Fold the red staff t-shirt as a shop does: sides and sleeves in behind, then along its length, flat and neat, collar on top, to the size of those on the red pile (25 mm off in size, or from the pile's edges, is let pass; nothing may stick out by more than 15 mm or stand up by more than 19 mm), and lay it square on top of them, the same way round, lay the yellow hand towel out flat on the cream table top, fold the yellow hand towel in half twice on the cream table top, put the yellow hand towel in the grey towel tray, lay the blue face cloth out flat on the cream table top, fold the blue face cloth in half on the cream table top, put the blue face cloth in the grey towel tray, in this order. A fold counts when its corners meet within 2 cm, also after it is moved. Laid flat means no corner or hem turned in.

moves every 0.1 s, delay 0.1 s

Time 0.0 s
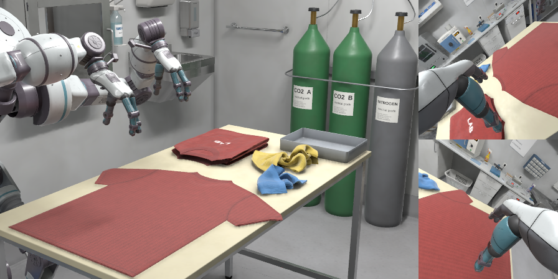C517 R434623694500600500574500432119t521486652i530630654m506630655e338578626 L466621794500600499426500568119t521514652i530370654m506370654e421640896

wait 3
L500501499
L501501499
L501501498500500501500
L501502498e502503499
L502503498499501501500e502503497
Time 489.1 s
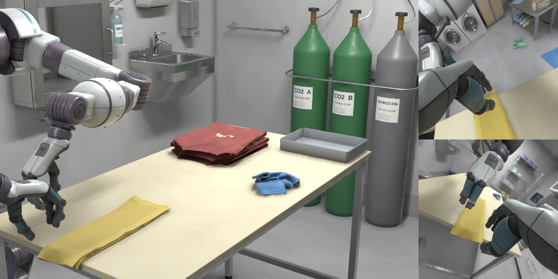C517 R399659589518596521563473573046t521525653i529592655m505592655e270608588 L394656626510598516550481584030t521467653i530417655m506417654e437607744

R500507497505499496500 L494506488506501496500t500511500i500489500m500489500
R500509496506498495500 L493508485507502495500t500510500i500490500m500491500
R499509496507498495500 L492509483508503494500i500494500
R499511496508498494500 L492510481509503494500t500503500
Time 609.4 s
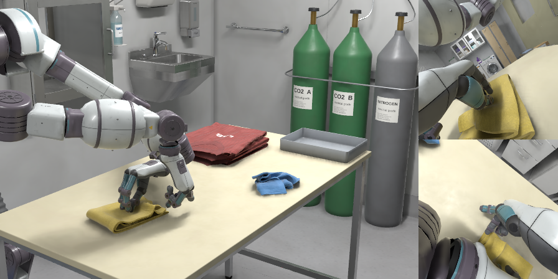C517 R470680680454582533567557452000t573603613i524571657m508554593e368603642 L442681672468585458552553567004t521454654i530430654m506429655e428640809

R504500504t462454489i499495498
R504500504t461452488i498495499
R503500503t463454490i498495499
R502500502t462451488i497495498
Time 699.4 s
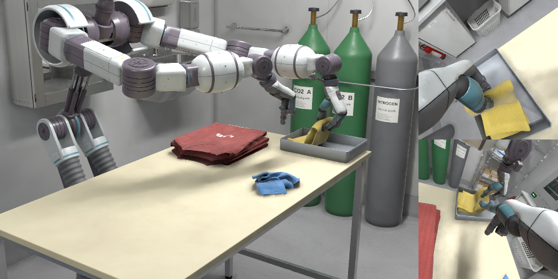C517 R571649802500600500591500541000t581608604i524569656m508554593e444597744 L621665839464590526427456552006t518463654i529435655m506436656e534603910

Rt459448495 L503504497
Rt459449495 L503504497499500499500
Rt459448495i495498498 L503504498
Rt459448495i496498498 L502504499
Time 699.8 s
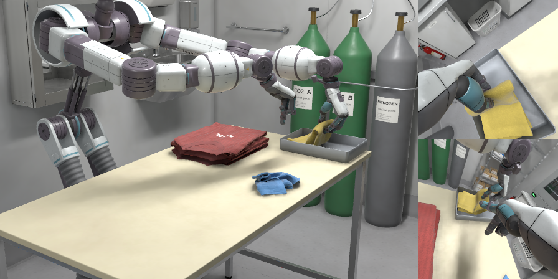C517 R571649802500600500591500541000t581608603i524568656m508554593e444597744 L622667837465590525427457552006t518463654i529435655m506436656e534604908

Rt457446493i496499498 L502504498500500499500
Rt456446493i496499499 L503504498
Rt458447494i497499499 L503504498
Rt457447494i497500499 L503504498499500499500
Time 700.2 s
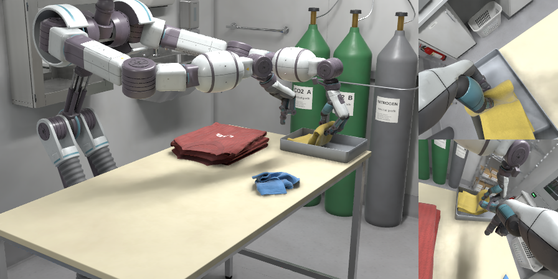C517 R571649802500600500591500541000t581608604i524568656m508554593e444597744 L623668837465590525426457553006t518463654i529435655m506436656e534604907

Rt457447494i497500499 L503504497
Rt456445493i497500499 L503505498
Rt456446493 L503504497500500499500
Rt457447494i497499499 L503504498499500499500
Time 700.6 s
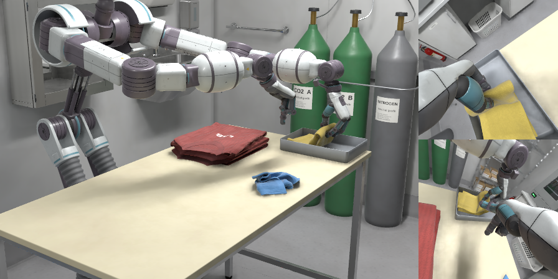C517 R571649802500600500591500541000t581608604i524568656m508554593e444597744 L625670836466591524426459553006t518463654i529435655m506436656e534604905

Rt458448495 L503504498499500499500
Rt458448494 L503505499
Rt457446493i496499498 L502504498500500499500
Rt457446493 L503504498499500498500e500499501
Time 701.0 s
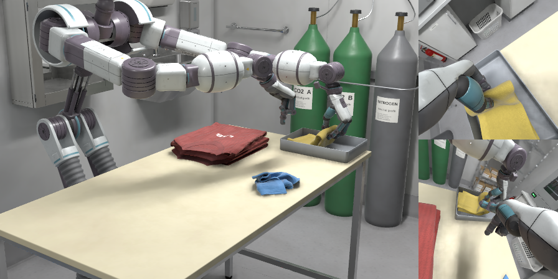C517 R571649802500600500591500541000t581608603i524568656m508554593e444597744 L626672835467592523426460553006t518463654i529435655m506436656e533605903

Rt458447494 L503504498e500499501
Rt458447494i497499499 L503504498499499499500e500500499
Rt457447494i497500499 L502505497499499499500
Rt457447494i497499499 L503503498499500498500
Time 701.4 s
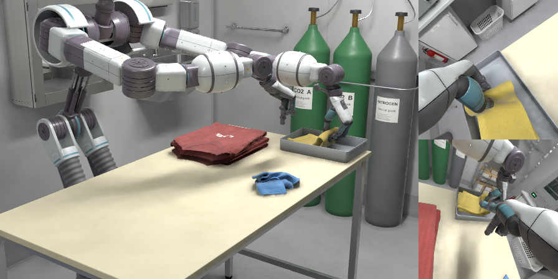C517 R571649802500600500591500541000t581608603i524568656m508554593e444597744 L627674834469593522425462554006t518463654i529435655m506436656e533605903

Rt456446493 L503504498
Rt458447494 L503505498499500499500
Rt458448494 L503504497499500499500
Rt458448495i496499498 L503504498499500499500
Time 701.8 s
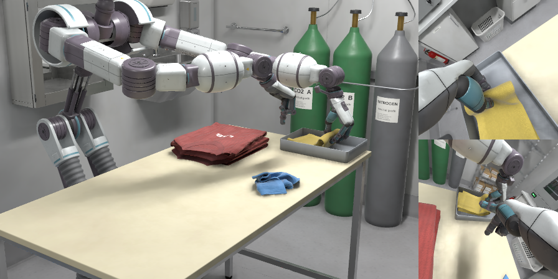C517 R571649802500600500591500541000t581608603i524568656m508554593e444597744 L629676833471593521424464554006t518462654i529435655m506436656e533606902

Rt458448495 L502504498499500498500
Rt456446493 L502505499
Rt456446493i497499499 L503505498499500499500
Rt457447494 L503504497499500499500
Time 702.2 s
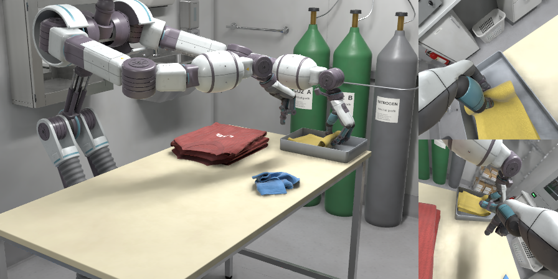C517 R571649802500600500591500541000t581608604i524568656m508554593e444597744 L630678832473594520423466555006t518462654i529435655m506436656e533607901

Rt457446493i497500499 L503504498499500498500
Rt457447494 L503504498
Rt456445493i497499499 L502503499499500499500
Rt456446493 L501501499
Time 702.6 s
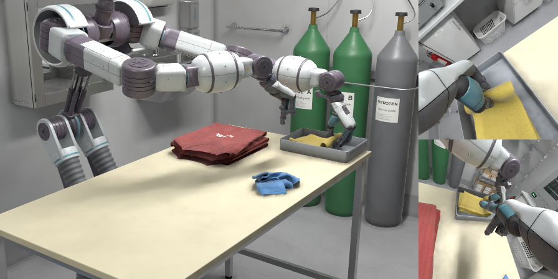C517 R571649802500600500591500541000t581608604i524568656m508554593e444597744 L631680831474595518423468555007t518462654i529435655m506435656e532607899

Rt458447494
Rt458448495
Rt458448495i496499498
Rt457446494
Rt458447494
Rt457447494i497499499 L501501499500499499500
Rt458447493 L501500498499499498500
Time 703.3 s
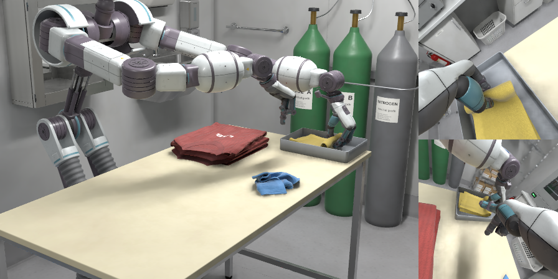C517 R571649802500600500591500541000t581608603i524568656m508554593e444597744 L631680831475595518423469555007t518462654i529435655m506435656e532607899

Rt457447494i497500499 L501500498498499498500
Rt456445493 L502499498498498497500
Rt456445493 L502499497498497497500
Rt458447494i497499499 L502500496498497497500
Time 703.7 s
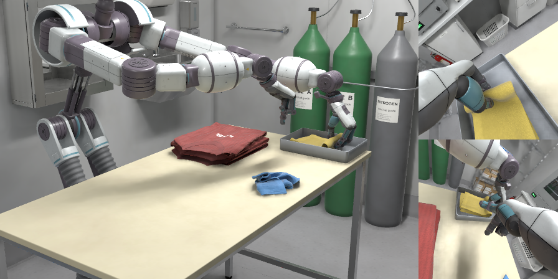C517 R571649802500600500591500541000t581608604i524568656m508554593e444597744 L632680830478596515420473554007t518462654i529435655m506435656e532608902

Rt458447494 L502500495498498496500
Rt458447494 L502500495497498496500
Rt458448494i496499498 L502500496497497496500
Rt457446493 L503500497498497496500
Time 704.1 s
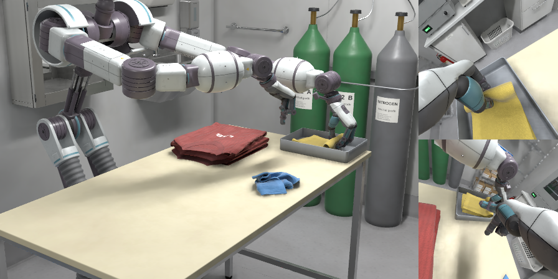C517 R571649802500600500591500541000t581608603i524568656m508554593e444597744 L633680827483598511417480551007t518462654i529435655m506435656e532610905

Rt457447494i496498498 L503499497498498497500
Rt458448495i496499498 L502500496498498497500
Rt458448494i497499499 L501500496498498497500
Rt458447494
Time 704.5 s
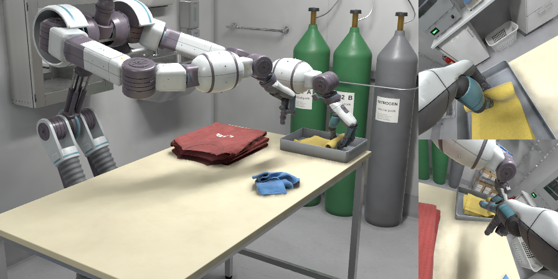C517 R571649802500600500591500541000t581608603i524568656m508554593e444597744 L634679826487599508414484549006t518462654i529435655m506435656e532611907

Rt456446493 L501500499499499499500
Rt456446493
Rt458448495
Rt458448494
Rt458448494
Rt456446493
R502501503500499500500t457446493i496499498
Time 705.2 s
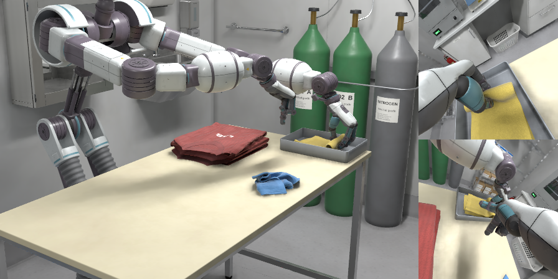C517 R571649802500600500591500541000t581608603i524568656m508554593e444597744 L635679825488599507414486549006t518462654i529435655m506435656e531611908

R504501506501498499500t458448495
R507503512501497499500t458447494
R510505516501496498500t458447494i497499499
R513506522501494497500t457447494
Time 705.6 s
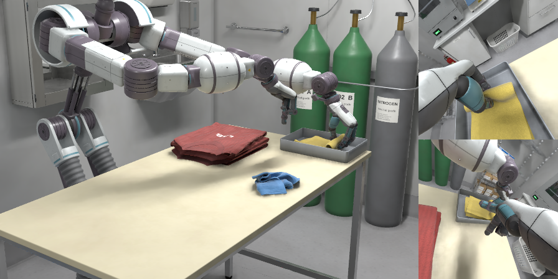C517 R573650806501600501590498544000t581608603i524568656m508554593e445598746 L635679825488599507414486549006t518462654i529435655m506435656e531611908

R516507525502493496500t456445493e512506518
R517507528503493496500t458447494
R517508529502493496500t457447494
R517510529502493495500t458447494
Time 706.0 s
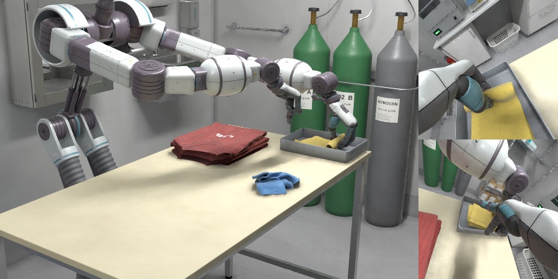C517 R580652817506600505585492553000t581608603i524568656m508554593e451601754 L635679826488599507414486549006t518462654i529435655m506435656e531611908

R517510527503493495500t458448494
R515510523503493496500t456446493
R513510520503493496500t456446493i496499498e510504519
R512511517503494496500t458448495e509499515
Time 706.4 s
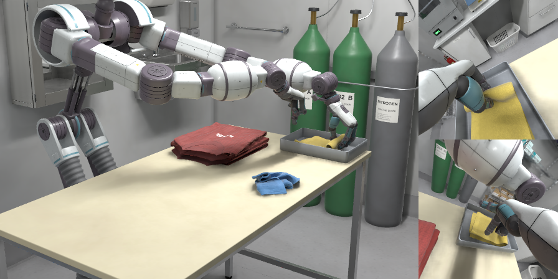C517 R587657829511599510578485561000t581608604i524568656m508554593e456606766 L635679826488599507414486549006t518462654i529435655m506435656e531611908

R510513515503495496500t458447494e508500514
R509516513503494496500t458448494i497499499e507503516
R510517513503494496500t456445493i497500499e507504519
R509519512503494497500t455445493e508506521
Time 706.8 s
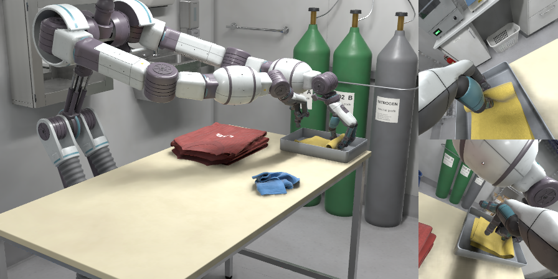C517 R592663835516598515571478567000t581608603i524568656m508554593e460606773 L635679826488599507414486549006t518462654i529435655m506435656e531611908

R508520513503494497500t457447494e507508522
R507520511503495497500t457447494e506507521
R507517508503496497500t457447493e505507521
R505512506502497498500t455445493
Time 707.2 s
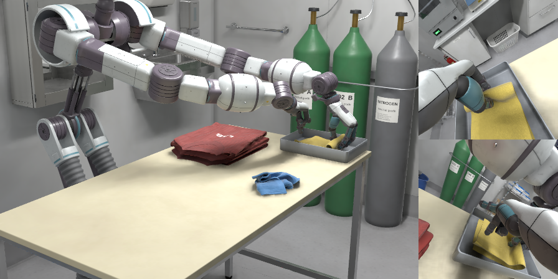C517 R596672841519596522563471572000t581608603i524568656m508554593e464610785 L635679826488599507414486549006t518462654i529435655m506435656e531611908

R502508504501498499500t457446493
R501504502t457446493
R501502500t457446493i498500499
Rt457447494i497500499
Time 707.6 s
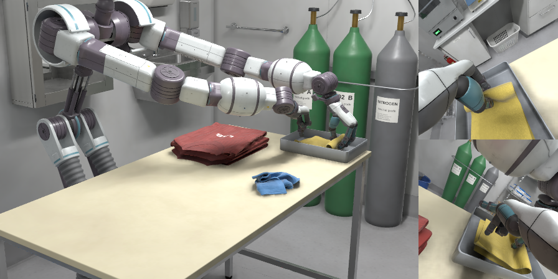C517 R597674842519595524562470572000t581608603i524568656m508554593e464611788 L635679826488599507414486549006t518462654i529435655m506435656e531611908

Rt456445493i497500499
Rt456445493
Rt457447494i497499499
R500501500t457447494i497500499
R501503500t457446493
R501507499500500499500t457447494i497500499
R501509499t456445493
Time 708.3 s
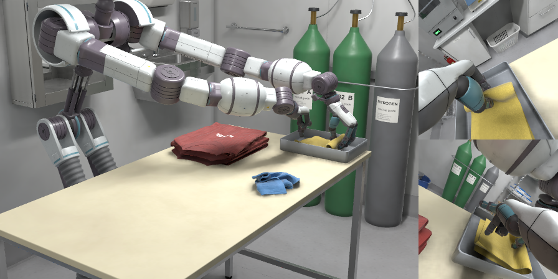C517 R597675842519595523562470573000t581608603i524568656m508554593e465612789 L635679825488599507414486549006t518462654i529435655m506435656e531611908

R501510499t456446493i497499499
R500509500t458447494
R499508499500501500500t458447494e500500499
R499505499t458448494e500498497
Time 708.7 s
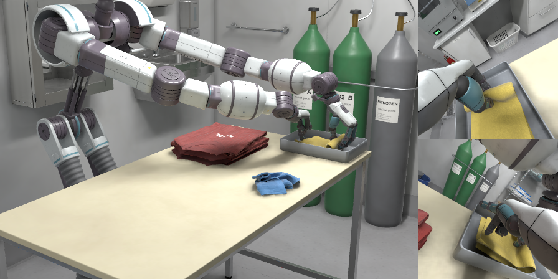C517 R597678842520595523562469573000t581608603i524568656m508554593e464614791 L635679826488599507414486549006t518462654i529435655m506435656e531611908

R499503498t455446494i497498499e500498497
R497503498t454447495i498498498
R497501498t454449497i498497498
R497499497t454449497i499497499
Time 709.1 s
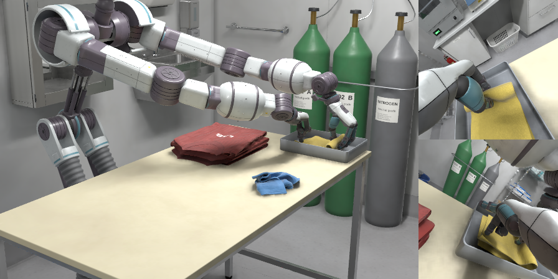C517 R596680841520595523562469572000t581608604i524568656m508554593e464613789 L634680826488599507414486549006t518462654i529435655m506435656e531611908

R496500497t456451495i499496498
R495500496t457451490
R495500497t459453491i500496498
R495500497t460453489
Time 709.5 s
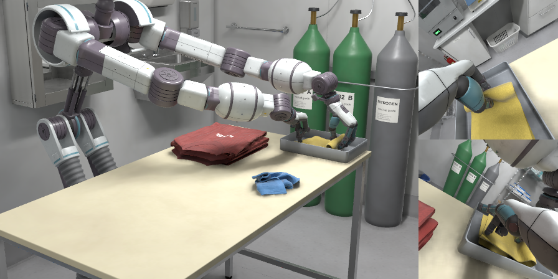C517 R595680840521595523562469572000t574604612i524568656m508554593e462614784 L635679826488599507414486549006t518462654i529435655m506435656e531611908

R496501498t458452488
R498501497t458452488
R499500499t460454489
Rt459455490i501495499
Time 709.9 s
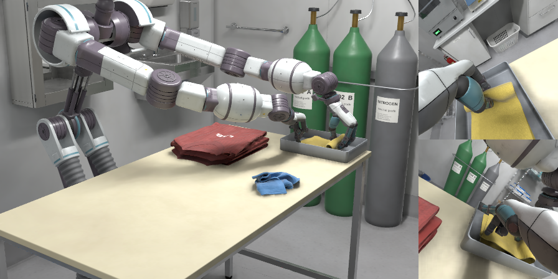C517 R593680839521595523562469572000t573604612i524568656m508554593e461614782 L635679825488599507414486549006t518462654i529435655m506435656e531611908

Rt459454490
Rt457453489
Rt459454490i501496499
Rt460455489
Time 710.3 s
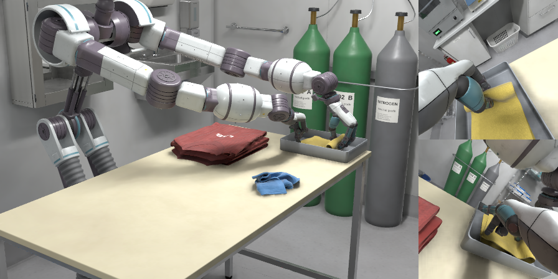C517 R593680839520595523562469572000t573604613i524569656m508554593e461614782 L635679826488599507414486549006t518462654i529435655m506435656e531611908

R500501500t460455489
Rt458453488
R500502500t460454489
Rt460454489
R499501499t460455489
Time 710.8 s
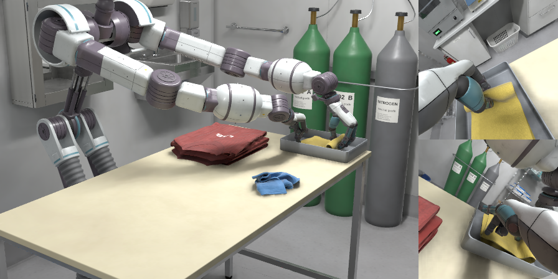C517 R593681839520595523562469572000t573604612i524569656m508554593e461615782 L635679826488599507414486549006t518462654i529435655m506435656e531611908

R498500498t459454490
R497500497t460455490
R496501497t458453488i501494498
R496501496t460455490i501492498
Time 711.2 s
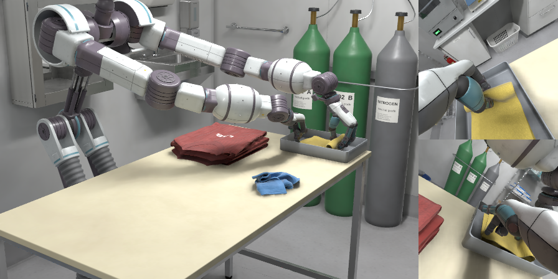C517 R592681838520595523562469572000t573604612i524569656m508554593e460615781 L635679826488599507414486549006t518462654i529435655m506435656e531611908

R496500497t460455490i502491498
R497500497t458453488i502489497
R498500499501499500500t459454490i501495499
Rt460454488i501497499
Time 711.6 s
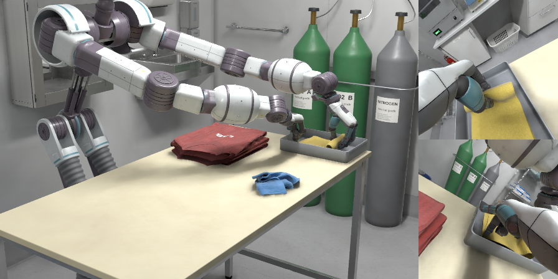C517 R590681837521595523562469572000t572603613i525567656m508554593e459615778 L635679825488599507414486549006t518462654i529435655m506435656e531611908

R500500500500500500500t460455490i501496499
Rt458453489i501495499
Rt459455490
Rt459455490 Lt505480495i500510496m501507496
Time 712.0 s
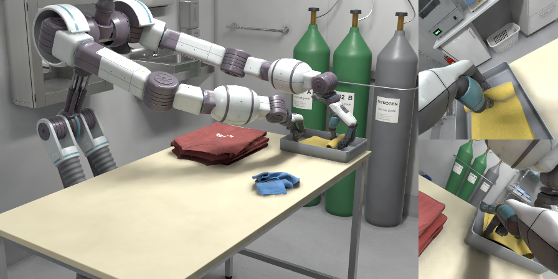C517 R590681837520595524562469572000t573604613i524569656m508554593e459616778 L635679826488599507414486549007t518462654i529435655m506435656e531611908

R500499500t460455490 Lt504494498i501495500m500493499
R500498500t458453488 Lt503512500i501472502m500475499
R500497500t460455489 Lt503522500i500471501m500470499
R500496500t458453488 Lt502523500i500479499m500477499
R500496500t458453488 Lt501512500i500489498m500488499
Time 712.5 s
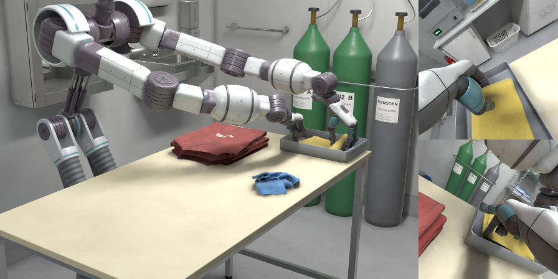C517 R590680837520595524562469572000t573603613i524569656m508554593e459615777 L635679825488599507414486549039t521472654i530412657m506412655e531611908

R500495499t460455490 L499500501
R500495499t459453488
R500495500t460455490
R501495501t458453488 L500499500t500499500
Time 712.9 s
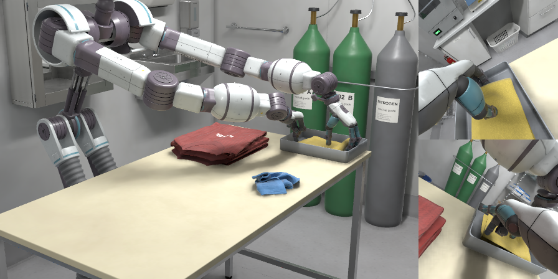C517 R590678837520595524562469572000t573604612i524569656m508554593e459614776 L634679826488599507414486549063t522484654i530401655m506400655e531612908

R501495501499500501500t459452488i500495499
R501494502t460453487e504490500
R502493503499500501500t463455489i499494498
R502493503499500501500t462453488i498495498
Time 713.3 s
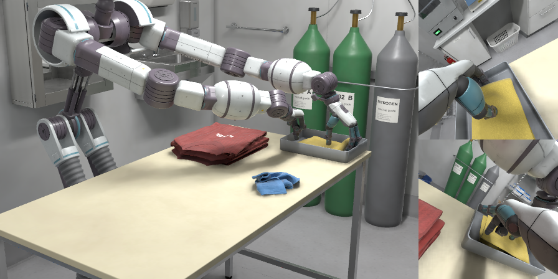C517 R591676837520595523562470572000t573604613i524570656m508554593e460612776 L634679826488599507414486549062t522483654i530401655m506400655e531611908

R502494503498500502500t463454488
R503493503498500502500t461452489i497496498
R503492504498500502500t462451488i496496498
R503495504498500502500t462451488
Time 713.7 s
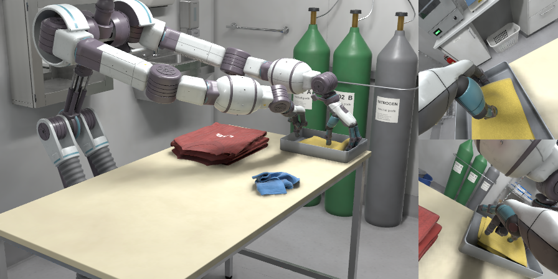C517 R592673838517596521563473573000t574604612i524569656m508554593e462608778 L634679826488599507414486549062t522483654i530401655m506400655e531611908

R503494503498500501500t463452492i495497498
R503494503498500501500t458448495i495497498
R502495503498500502500t459449493i494497498
R502496503t462451493
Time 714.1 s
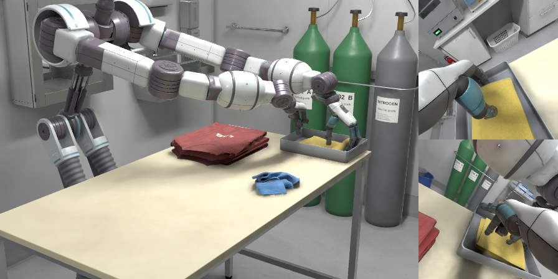C517 R593670840515597518563476574000t578606607i524568656m508554593e464605780 L634679826488599507414486549062t522483654i530401655m506400655e531611908

R502497502499500501500t460449495
R501498501t459449497
R501498501499500500500t459449496i494497498
Rt459449497
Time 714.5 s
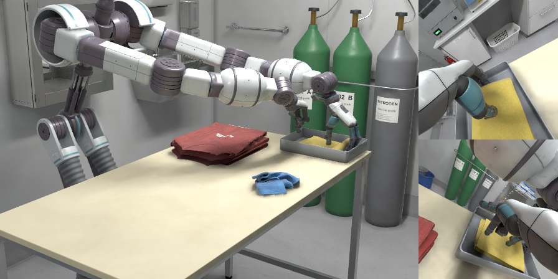C517 R593669841513598516564479574000t581608604i524567656m508554593e465603782 L634679826488599507414486549062t522483654i530401655m506400655e531611908

Rt458448495
Rt458448495
Rt459450497
R499500500t460450497
R499500499t460449496i494497498 L500499500500500499500
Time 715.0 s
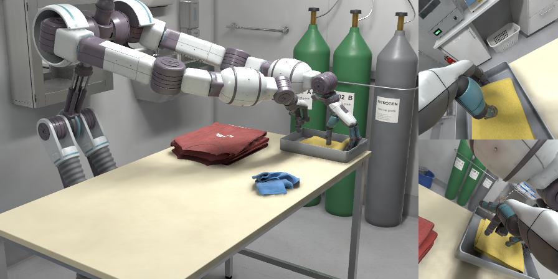C517 R593669841514598516564479574000t581608604i524567656m508554593e465603782 L634679826488599507414486549062t522483654i530401655m506400655e531611908

R498499497t458448495 L501498499
R496498496t458448495 L502498498500501499500
R495498494500501500500t459450496 L502497498499501499500
R494498492500501501500t460450497 L501496499499500498500
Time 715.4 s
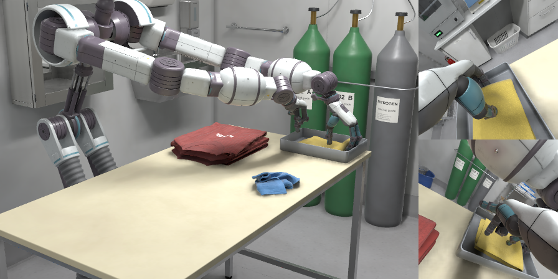C517 R592668839514598516564479574000t581608604i524567656m508554593e464603780 L635678825489599507414487549062t522483654i530401655m506400655e531611908

R492497491t460450496 L501494499499500498500
R491496491t458448495i494496498 L500491500499501498500
R490496490500501500500t459449496e493493480 L500487501498501497500
R490496488t459450496 L499484500498501497500
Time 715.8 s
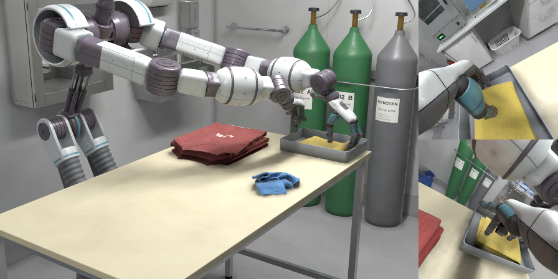C517 R589667836513598515565480574000t581608604i525567656m508554593e462602774 L635675825492600505414491550062t522483654i530401655m506400655e531611910

R489495488500501501500t460450496i495496498 L499483500498501497500
R489495487t459450496 L500485500498502498500
R489495487t458448495 L499489501498503498500
R489495488499501500500t458448495i496496498 L498493502499504498500
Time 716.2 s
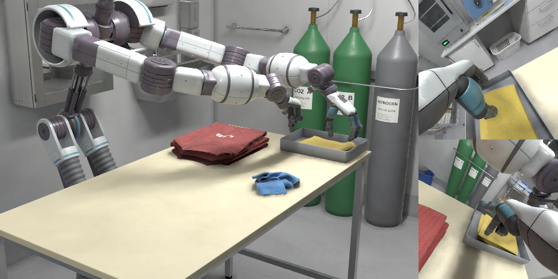C517 R584665830513598515566481573000t581608604i525567656m508554593e458599765 L635669825497600502415496552062t522483654i530401655m506400655e532610916

R489495487t459449496 L497495504499506499500
R489495488500501501500t459450496i495496498 L496495507499508499500e500497514
R489496488t459450496i494496497 L494496510499510499500e499497518
R490495489t459450497i494496497 L493496512498512499500
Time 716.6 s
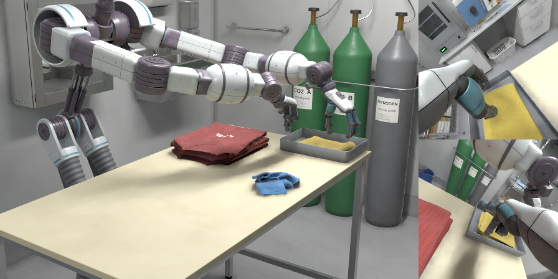C517 R579663825513598514567481572000t581608604i525566655m508554593e454597757 L634666827500600501421499561062t522483654i530401655m506400655e531610921

R491495489t458448495i494496497e493491487 L491496513498513500500
R491497490499501501500t458448495i495496497e493492488 L490498515499514500500
R492497491t459450497i495496497e494495490 L490497515499516500500
R493498493t459450496i495497498e494497492 L489497516499517500500
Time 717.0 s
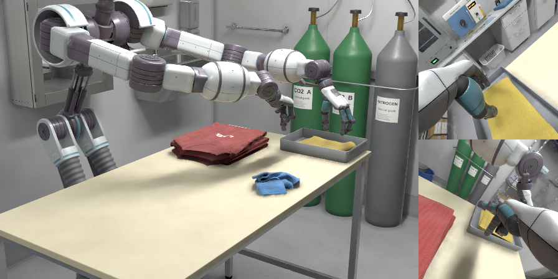C517 R575661820512598513568483571000t581608604i525565655m508554593e450594750 L629664834501600499437501578062t522483654i530401655m506400655e530610931

R495498494t459450497i495497498 L488498516499517500500
R497499496t458448495 L488499516499516500500
R498499498t458449495 L488500514499516501500
Rt459450496 L489500513499515501500
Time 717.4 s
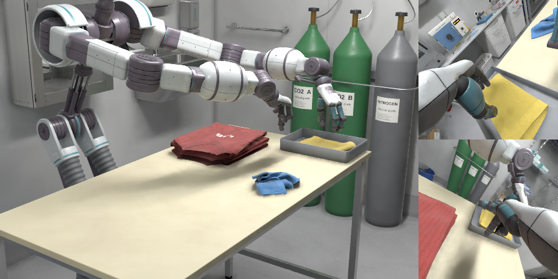C517 R573660818512598513568483571000t581608604i525565655m508554593e448593749 L625664839502600498456503590062t522483654i530401655m506400655e528610937

R500500499t459450497 L489500512499515500500
R499500498t459450496 L488500511499515500500
Rt458449495 L488501510500515501500
Rt459450496 L487501510500515501500
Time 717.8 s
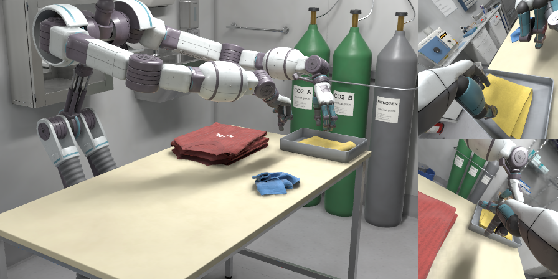C517 R573660817512598513568483571000t581608604i525565655m508554593e448593748 L619664844502600496477504597062t522483654i530401655m506400655e527611940

Rt459450496 L487502511499516501500
R500501499t459450496 L486503512499517501500
Rt459450496 L486503512500517501500e501498500
Rt458449495 L487503511500517501500
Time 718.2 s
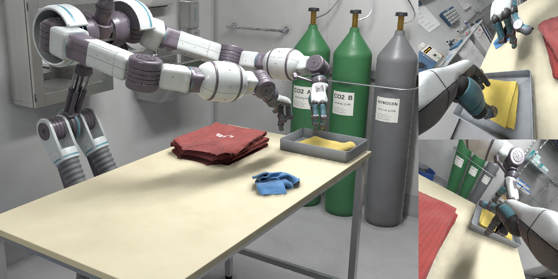C517 R573660817512598513568483571000t581608604i525565655m508554593e448593748 L613664849501600494502506600062t522483654i530401655m506400655e526612942

Rt457448495 L488503510500516501500
R499500499t459450496 L488505509500515501500
Rt459450496 L490504509500513501500
Rt459449495 L491504508500511501500
